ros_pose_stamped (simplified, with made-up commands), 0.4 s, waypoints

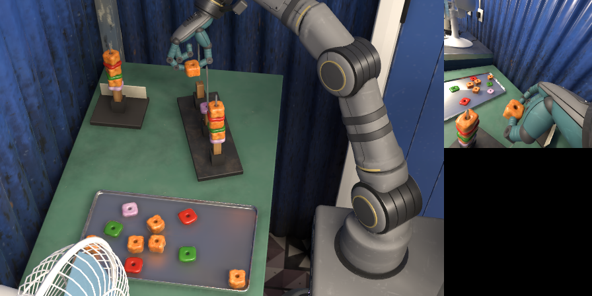R 456 -191 998, -16 37 -92, 92 39 0, 14, tips 14 21 91, 14 56 92, 6 38 53. Base. Camera 260 753 1814, 10 -67 -74, -99 -14 0
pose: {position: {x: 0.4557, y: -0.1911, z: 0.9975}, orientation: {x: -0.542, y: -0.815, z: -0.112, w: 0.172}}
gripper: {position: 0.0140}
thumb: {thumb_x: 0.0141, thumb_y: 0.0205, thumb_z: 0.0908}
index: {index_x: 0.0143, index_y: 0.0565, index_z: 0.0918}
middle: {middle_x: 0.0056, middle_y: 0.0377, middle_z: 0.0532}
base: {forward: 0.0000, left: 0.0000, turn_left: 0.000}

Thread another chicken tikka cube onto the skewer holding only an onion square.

pose: {position: {x: 0.4318, y: -0.2221, z: 1.0021}, orientation: {x: -0.534, y: -0.820, z: -0.112, w: 0.173}}
gripper: {position: 0.0000}
thumb: {thumb_x: 0.0142, thumb_y: 0.0239, thumb_z: 0.0886}
index: {index_x: 0.0152, index_y: 0.0507, index_z: 0.0897}
middle: {middle_x: 0.0056, middle_y: 0.0377, middle_z: 0.0531}
base: {forward: 0.0003, left: -0.0002, turn_left: 0.000}
